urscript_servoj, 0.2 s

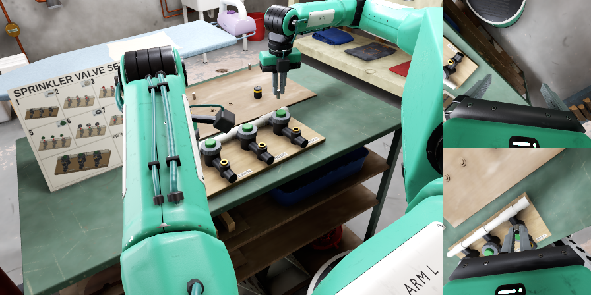R joints 80 61 -73 125 -90 99 125, 466 -274 143, 2 0 -100, -88 -47 -2, 11. L joints 104 59 -87 115 103 -101 58, 500 286 240, 0 0 -100, 0 100 0, 110. Torso joints 513. Base. Camera 255 620 629, 34 -72 -61, -93 -37 -8
servoj([1.3950, 1.0689, -1.2728, 2.1854, -1.5735, 1.7253, 2.1845]) # right
rq_move(230) # right
servoj([1.8122, 1.0282, -1.5113, 2.0112, 1.7998, -1.7560, 1.0087]) # left
rq_move(0) # left
set_torso([0.513])
set_base([0.000, 0.000, 0.0000])

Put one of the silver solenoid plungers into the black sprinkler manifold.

servoj([1.3869, 1.0015, -1.2746, 2.2906, -1.5569, 1.7331, 2.3312]) # right
rq_move(239) # right
